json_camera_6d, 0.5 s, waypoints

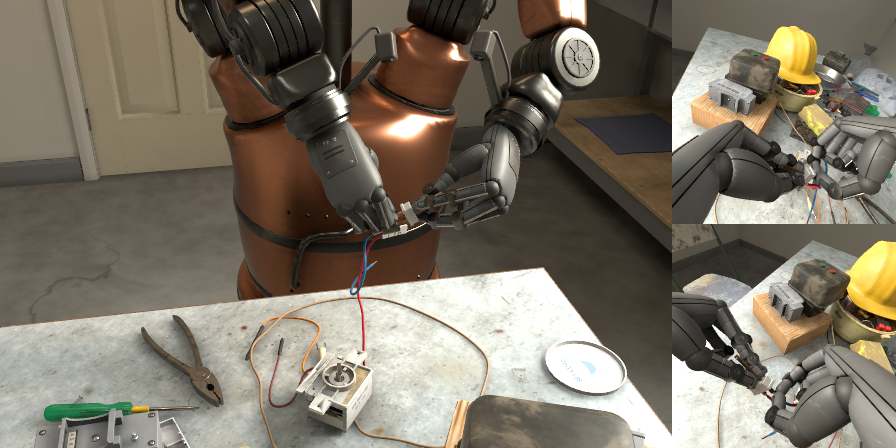R 56 -3 696, 45 57 68, 15 71 -69, 0, tips 15 33 91, 16 44 92, 5 37 54, -8 34 49. L 89 -16 690, -88 45 16, -24 -70 68, 0, tips 13 -33 105, 20 -42 105, 5 -42 105, -8 -36 48. Camera 519, 0 -86 -51
{"right": {"position": [0.056, -0.003, 0.696], "rotation": [0.880, -0.413, -0.235, 0.148, 0.707, -0.691], "gripper": 0.000, "thumb": [0.015, 0.033, 0.091], "index": [0.016, 0.044, 0.092], "middle": [0.005, 0.037, 0.054], "ring": [-0.008, 0.034, 0.049]}, "left": {"position": [0.089, -0.016, 0.690], "rotation": [-0.417, -0.555, -0.720, -0.240, -0.696, 0.676], "gripper": 0.000, "thumb": [0.013, -0.033, 0.105], "index": [0.020, -0.042, 0.105], "middle": [0.005, -0.042, 0.105], "ring": [-0.008, -0.036, 0.048]}}

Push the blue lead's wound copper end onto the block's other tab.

{"right": {"position": [0.056, -0.003, 0.696], "rotation": [0.880, -0.413, -0.235, 0.148, 0.707, -0.691], "gripper": 0.000, "thumb": [0.015, 0.038, 0.088], "index": [0.017, 0.039, 0.089], "middle": [0.005, 0.038, 0.053], "ring": [-0.008, 0.035, 0.048]}, "left": {"position": [0.084, -0.016, 0.690], "rotation": [-0.439, -0.541, -0.717, -0.239, -0.699, 0.674], "gripper": 0.000, "thumb": [0.014, -0.041, 0.102], "index": [0.020, -0.041, 0.104], "middle": [0.005, -0.040, 0.103], "ring": [-0.008, -0.036, 0.048]}}
